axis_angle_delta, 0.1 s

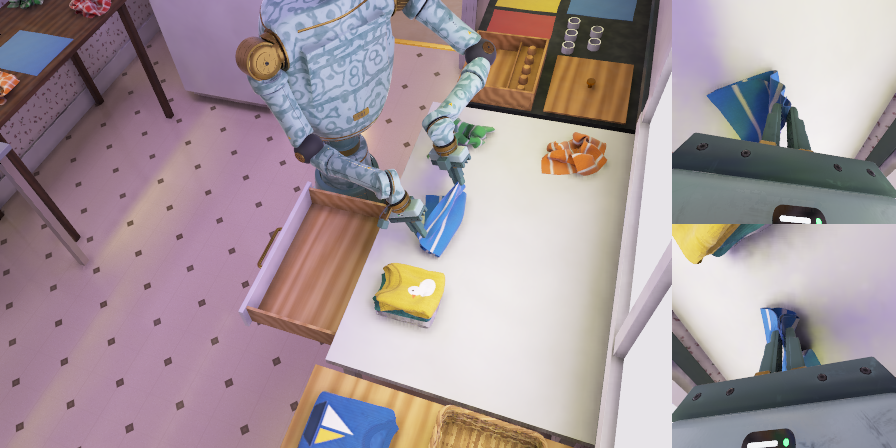R 513 -64 862, 43 24 -87, -76 -43 -49, 7. L 457 130 907, 34 12 -93, 87 33 37, 10. Base. Camera 1321 -726 2279, -55 27 -79, 56 82 -11

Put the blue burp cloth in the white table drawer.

right position: 0.0 -0.1 -0.1; rotation: -0.87 -0.22 -0.44 0.1; gripper: 0.7
left position: -0.1 -0.1 -0.1; rotation: 0.31 -0.74 0.60 0.4; gripper: 0.5
base: 0.0 0.0 0.0
